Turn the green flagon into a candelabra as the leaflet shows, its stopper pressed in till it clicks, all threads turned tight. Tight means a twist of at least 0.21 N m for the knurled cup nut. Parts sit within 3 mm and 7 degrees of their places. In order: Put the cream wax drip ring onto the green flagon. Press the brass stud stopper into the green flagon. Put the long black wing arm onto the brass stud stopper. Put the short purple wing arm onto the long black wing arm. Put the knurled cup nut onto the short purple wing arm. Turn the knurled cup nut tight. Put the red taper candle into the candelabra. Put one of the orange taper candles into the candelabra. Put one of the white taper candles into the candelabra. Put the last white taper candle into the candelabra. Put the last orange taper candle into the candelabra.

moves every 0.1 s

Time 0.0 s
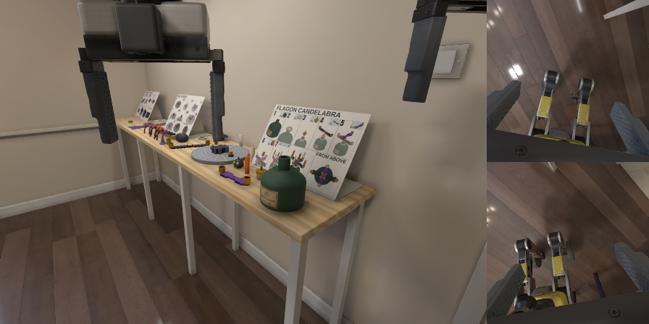C519 R558505312500600500600500508110e592480256 L477517314500600500600500508110e431477261 E496519

hold
R500499500 L500499500
R500495500e500495500 L500495500e500495500
R500489500e500488500 L500489500e500488500
R500484500e500483500 L500484500e500483500
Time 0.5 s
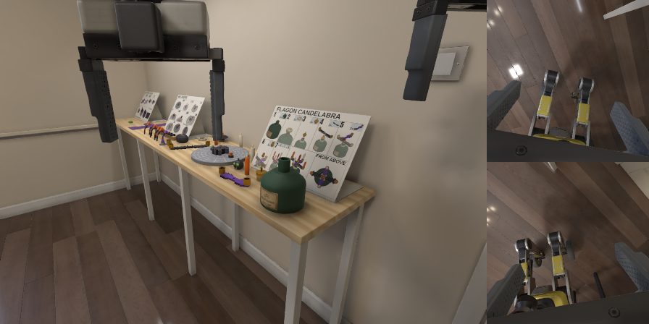C519 R558505312500600500600500508110e592480255 L477516314500600500600500508110e431477261 E496519

R500480500e500481500 L500480500e500481500
R500475500e498479501 L500475500e501480500
R500476500e498479501 L500476500e501479500
R500478500e499479500 L500478500e501479500
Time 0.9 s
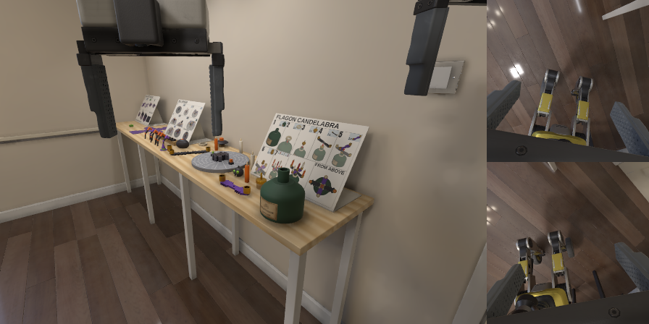C519 R558504312500600500600500508110e592480256 L477515314500600500600500508110e431477261 E496519

R500479500e500480500 L500479500e500480500
R500479500e500480500 L500479500e500480500
R500481500e501480500 L500481500e500480500
R500481500e500480500 L500481500e500480500
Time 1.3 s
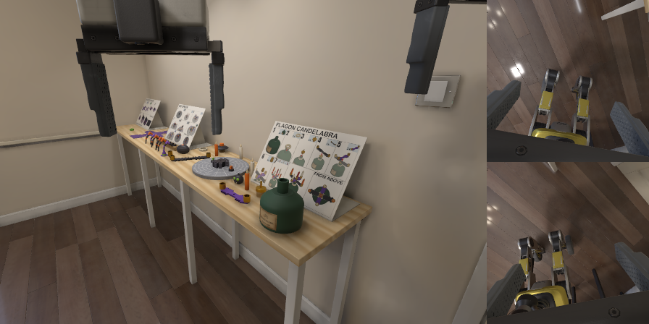C519 R558504312500600500600500508110e592480256 L477515314500600500600500508110e431477261 E496519

R500481500e500480500 L500481500e500480500
R500480500e500480500 L500480500e500480500
R500481500e501480500 L500481500e500480500
R500480500e500480500 L500480500e500480500
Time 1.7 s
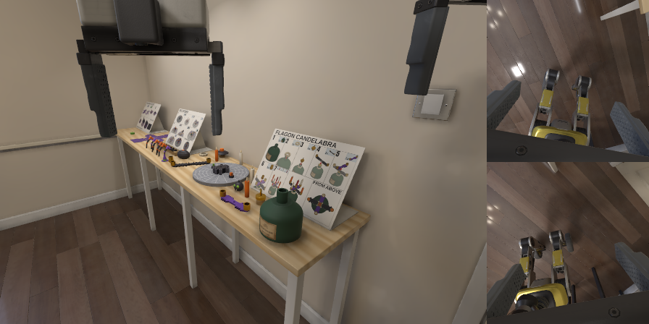C519 R558504312500600500600500508110e592480256 L477515314500600500600500508110e431477261 E496519

R500480500e500480500 L500480500e500480500
R500480500e500480500 L500480500e500480500
R500481500e500480500 L500481500e500480500
R500480500e500480500 L500481500e500480500
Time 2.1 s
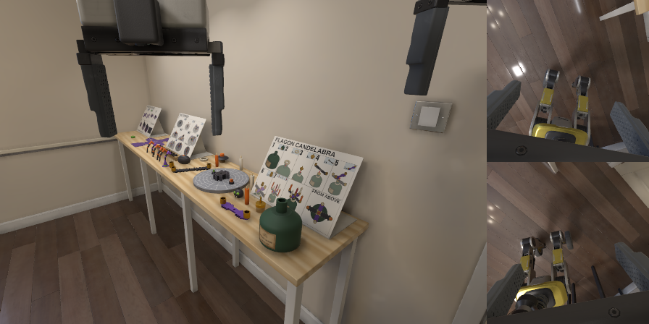C519 R558504312500600500600500508110e592480256 L477515314500600500600500508110e431477261 E496519

R500479500e500480500 L500479500e500480500
R500480500e500480500 L500480500e500480500
R500481500e500480500 L500481500e500480500
R500484500e502481500 L500483500e499480500
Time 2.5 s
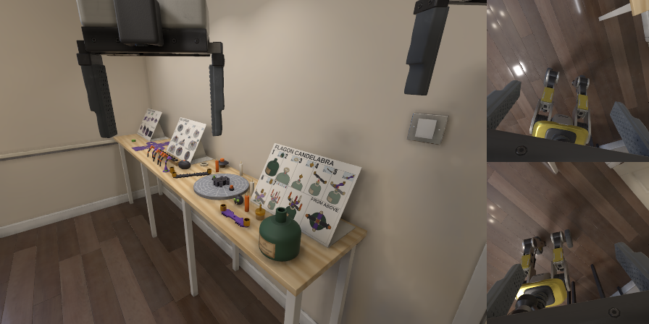C519 R558504312500600500600500508110e592480256 L477515314500600500600500508110e431477261 E496519

R500488500e503483499 L500488500e498482500
R500493500e502489499 L500494500e498489500
hold
L500499500
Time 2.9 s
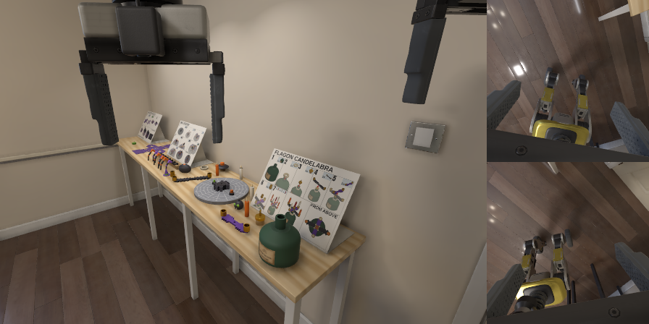C519 R558506312500600500600500508110e593480255 L477517314500600500600500508110e431477261 E496519

hold
hold
hold
B501500502
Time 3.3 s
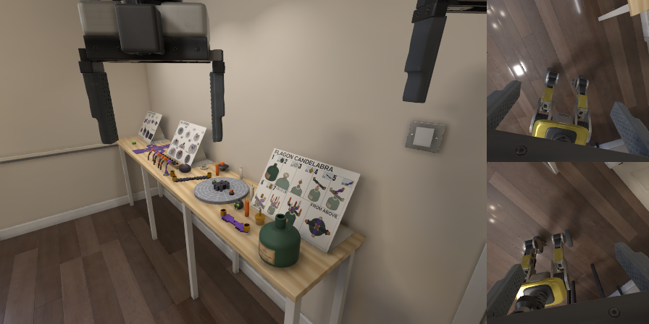C519 R558506312500600500600500508110e593480255 L477517314500600500600500508110e431477261 E496519

B506500507
B514500515
B522500525
B529501534
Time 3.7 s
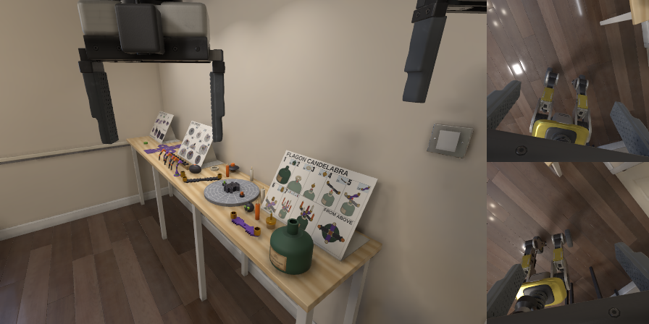C519 R558506312500600500600500508110e593480253 L477517314500600500600500508110e431477260 E496519

R499500502 B535502541
L498500500 B542502548
B548502556
B553503562
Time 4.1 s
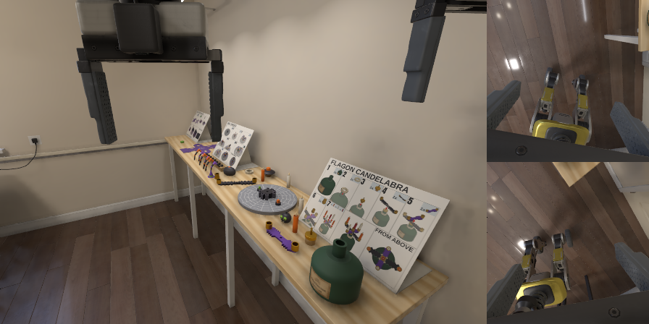C519 R558506312500600500600500508110e593480251 L477517314500600500600500508110e432477260 E496519

B557504567
B561504572
R498500501 B564504576
B566505578
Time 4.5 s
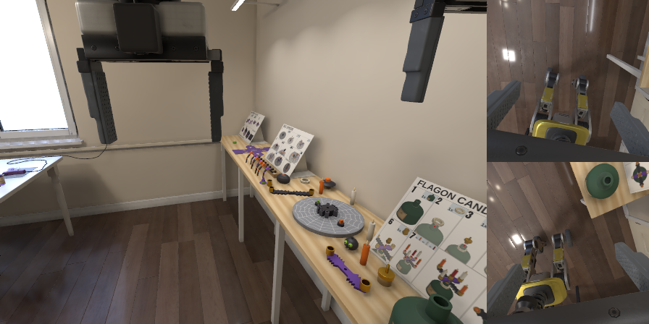C519 R558506312500600500600500508110e593480249 L477517314500600500600500508110e432477259 E496519

B568505580
B569505581
L499500500 B569505580
B568505579
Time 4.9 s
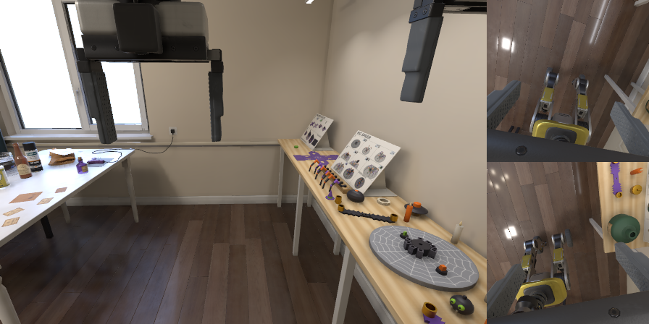C519 R558506312500600500600500508110e593480249 L477517314500600500600500508110e432477259 E496519

B566505577
B563505575
B559504571
B555503565
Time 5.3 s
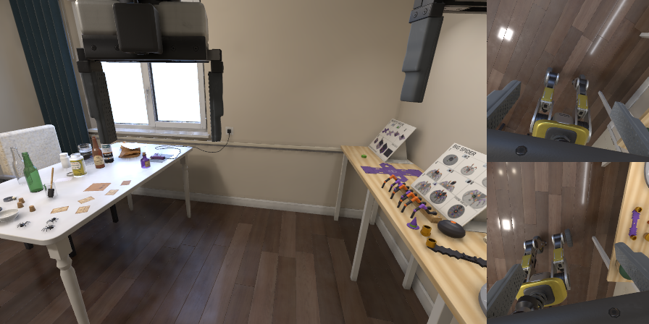C519 R558506312500600500600500508110e593480250 L477517314500600500600500508110e432477259 E496519

B551503559
B546502553
R500500499 B540502547
B533501539
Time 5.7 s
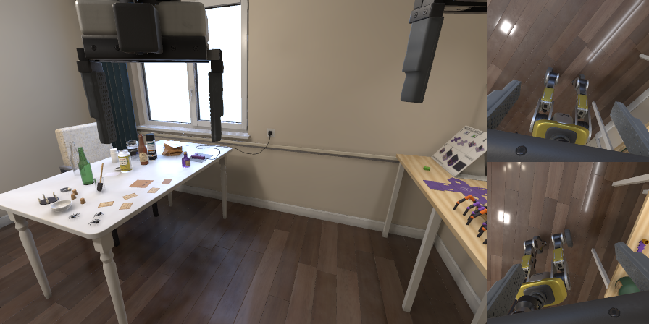C519 R558506312500600499600500508110e593480252 L477517314500600500600500508110e431477260 E496519

R501499498 B526501530
R501499498 L501499499 B518500522
B511500514
R501500498 L502500499
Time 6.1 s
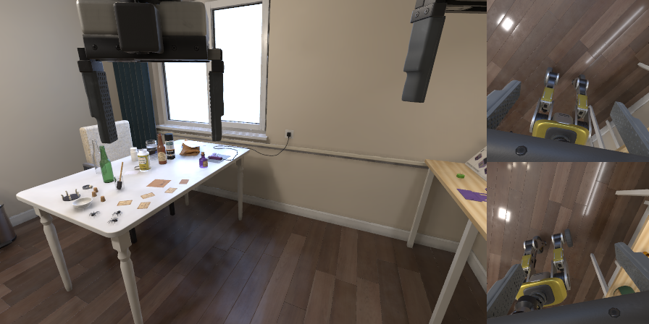C519 R558506312500600500600500508110e592480255 L477517314500600500600500508110e431477261 E496519

B503500496
B508500489
L500500500 B514500483
B520499477
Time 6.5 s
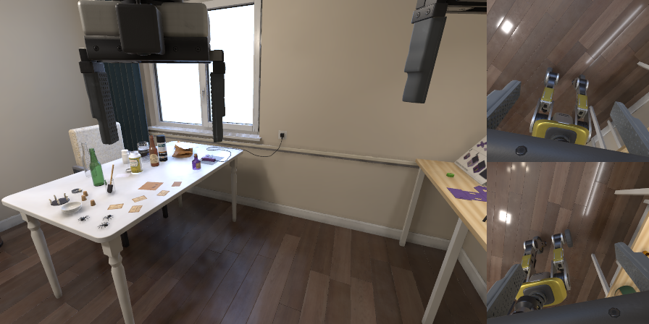C519 R558506312500600500600500508110e592480255 L477517314500600500600500508110e431477259 E496519

R501500501 L500500501 B525499470
B530499463
L501500501 B534499457
B538498452
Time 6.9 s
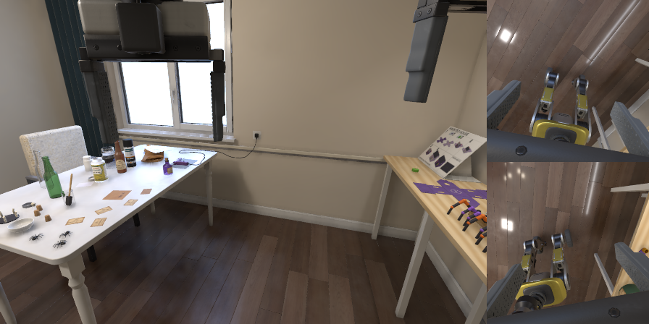C519 R558505312500600500600500508110e592480255 L477517314500600500600500508110e430477258 E496519

B543498447
B547498441
B550497436
B554496432
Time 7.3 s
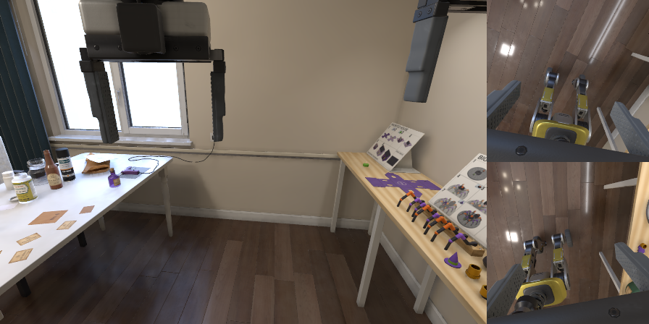C519 R558505312500600500600500508110e592480255 L477517314500600500600500508110e430477256 E496519

L502500500 B557496429
R501501500 B559496426
B561496423
B564496420
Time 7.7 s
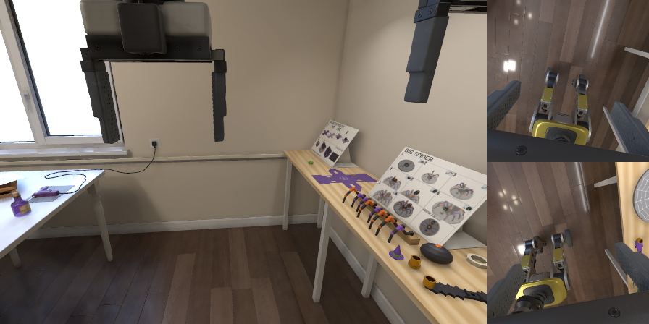C519 R558506312500600500600500508110e592480255 L477517314500600500600500508110e430477256 E496519

B565495418
R501500501 B566495417
B566495417
B566495417
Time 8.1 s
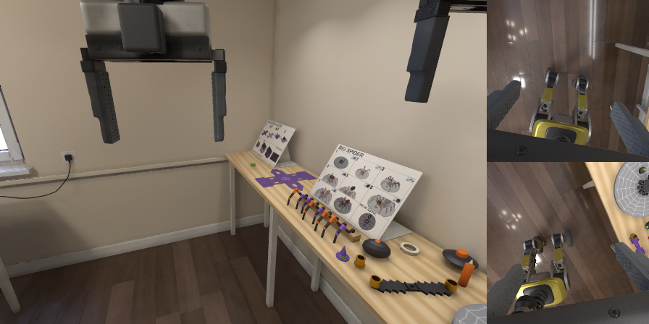C519 R559506312500600500600500508110e592480255 L477517314500600500600500508110e430477255 E496519

B566495417
B566495418
B564495419
B562495421
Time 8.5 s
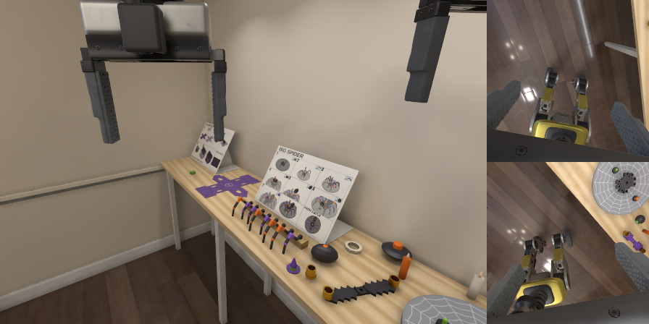C519 R559506312500600500600500508110e592480254 L477517314500600500600500508110e430477255 E496519

B560496424
B558496428
B555496431
L500500500 B552497435
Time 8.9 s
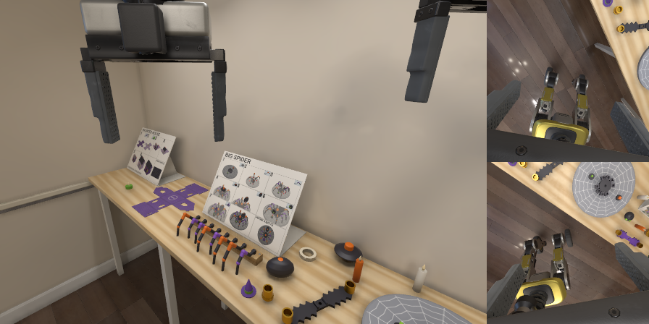C519 R559506312500600500600500508110e592480255 L477517314500600500600500508110e430477256 E496519

B548498439
B544498445
B540498450
B535498455
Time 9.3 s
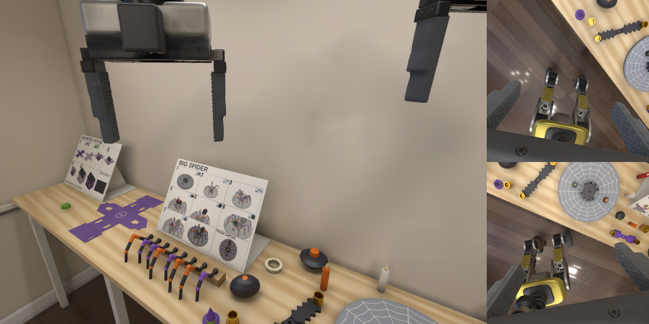C519 R559506312500600500600500508110e592480255 L477517314500600500600500508110e431477258 E496519

R500500500 B531499461
B526500468
L499500499 B521500474
B515500480
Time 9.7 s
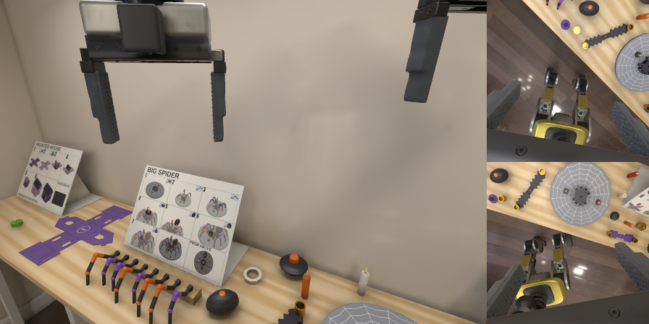C519 R558506312500600500600500508110e593480255 L477517314500600500600500508110e431477259 E496519

B510500487
R499499499 L499499499 B505500494
hold
hold
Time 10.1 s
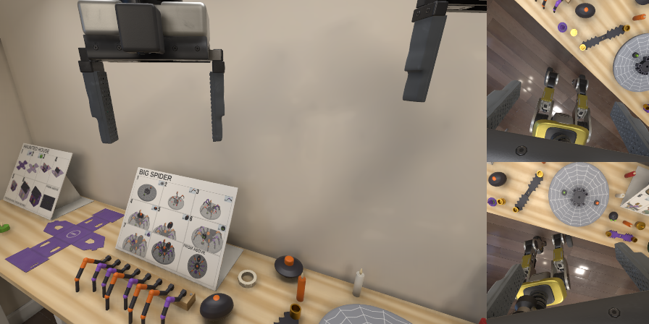C519 R558505312500600500600500508110e593480256 L477517314500600500600500508110e431477261 E496519

hold
hold
hold
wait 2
E488506
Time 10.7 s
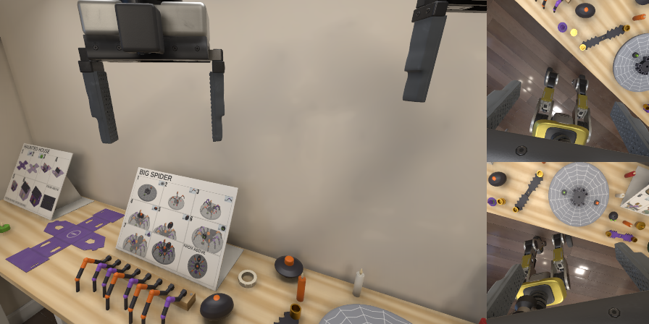C519 R558505312500600500600500508110e592480256 L477517314500600500600500508110e431477261 E496520

E463519
E429535
E399550
E381559
